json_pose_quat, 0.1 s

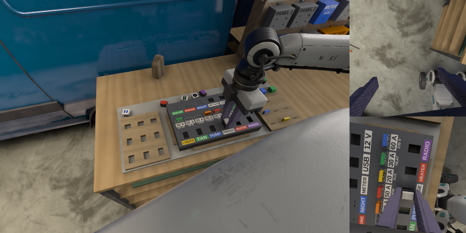R 318 -333 73, 0 0 -100, -98 21 0, 28. L 349 400 276, 0 0 -100, 20 -98 0, 128. Base. Head -28 53. Camera 135 -34 505, 53 -28 -80, -47 -88 0
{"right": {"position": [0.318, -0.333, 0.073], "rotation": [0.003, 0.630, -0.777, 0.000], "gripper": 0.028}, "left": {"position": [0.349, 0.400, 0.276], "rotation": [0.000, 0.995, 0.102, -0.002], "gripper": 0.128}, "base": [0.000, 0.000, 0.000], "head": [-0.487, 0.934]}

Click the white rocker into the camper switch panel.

{"right": {"position": [0.319, -0.333, 0.065], "rotation": [0.002, 0.630, -0.777, 0.001], "gripper": 0.000}, "head": [-0.488, 0.933]}
